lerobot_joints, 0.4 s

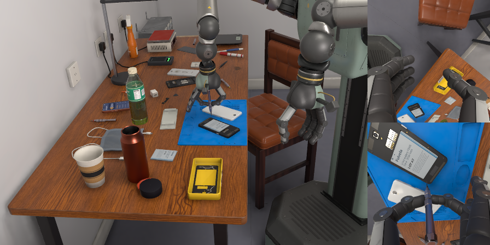R joints 117 39 -130 119 -66 10 -164, 448 -239 65, -5 -8 -100, 84 -54 0, 5, tips 0 -13 129, 23 81 144, 0 10 131, -23 81 144. L joints 139 55 -126 125 -76 15 -26, 472 291 216, 18 0 -98, 98 -2 18, 52, tips 0 36 145, 23 -34 146, 0 -34 146, -23 -34 146. Torso joints 629. Base. Camera 1056 971 770, -33 -80 -49, -90 42 -8
{"right_j1.pos": 117.2, "right_j2.pos": 38.5, "right_j3.pos": -130.3, "right_j4.pos": 118.5, "right_j5.pos": -65.8, "right_j6.pos": 9.6, "right_j7.pos": -163.7, "right_grip.pos": 4, "right_thumb_x.pos": 0.0, "right_thumb_y.pos": -13.2, "right_thumb_z.pos": 129.1, "right_index_x.pos": 23.0, "right_index_y.pos": 81.0, "right_index_z.pos": 144.3, "right_middle_x.pos": 0.0, "right_middle_y.pos": 9.6, "right_middle_z.pos": 130.6, "right_ring_x.pos": -23.0, "right_ring_y.pos": 81.0, "right_ring_z.pos": 144.3, "left_j1.pos": 139.1, "left_j2.pos": 55.2, "left_j3.pos": -126.1, "left_j4.pos": 125.3, "left_j5.pos": -75.6, "left_j6.pos": 15.0, "left_j7.pos": -25.7, "left_grip.pos": 42, "left_thumb_x.pos": 0.0, "left_thumb_y.pos": 35.9, "left_thumb_z.pos": 145.2, "left_index_x.pos": 23.0, "left_index_y.pos": -34.2, "left_index_z.pos": 146.4, "left_middle_x.pos": 0.0, "left_middle_y.pos": -34.3, "left_middle_z.pos": 146.5, "left_ring_x.pos": -23.0, "left_ring_y.pos": -34.5, "left_ring_z.pos": 146.2, "t1.pos": 629.3, "forward.pos": 0.0, "left.pos": 0.0, "turn_left.pos": 0.0}

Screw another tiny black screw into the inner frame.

{"right_j1.pos": 115.7, "right_j2.pos": 38.8, "right_j3.pos": -130.3, "right_j4.pos": 117.8, "right_j5.pos": -65.2, "right_j6.pos": 8.9, "right_j7.pos": -162.3, "right_grip.pos": 0, "right_thumb_x.pos": 0.0, "right_thumb_y.pos": 8.1, "right_thumb_z.pos": 113.8, "right_index_x.pos": 23.0, "right_index_y.pos": 81.5, "right_index_z.pos": 143.9, "right_middle_x.pos": 0.0, "right_middle_y.pos": -23.2, "right_middle_z.pos": 97.8, "right_ring_x.pos": -23.0, "right_ring_y.pos": 81.5, "right_ring_z.pos": 143.9, "left_j1.pos": 139.0, "left_j2.pos": 55.1, "left_j3.pos": -126.1, "left_j4.pos": 125.2, "left_j5.pos": -75.5, "left_j6.pos": 15.0, "left_j7.pos": -25.7, "left_grip.pos": 41, "left_thumb_x.pos": 0.0, "left_thumb_y.pos": 36.0, "left_thumb_z.pos": 145.1, "left_index_x.pos": 23.0, "left_index_y.pos": -34.3, "left_index_z.pos": 146.3, "left_middle_x.pos": 0.0, "left_middle_y.pos": -34.0, "left_middle_z.pos": 146.6, "left_ring_x.pos": -23.0, "left_ring_y.pos": -34.3, "left_ring_z.pos": 146.7, "t1.pos": 629.2, "forward.pos": 0.1, "left.pos": 0.0, "turn_left.pos": 0.0}
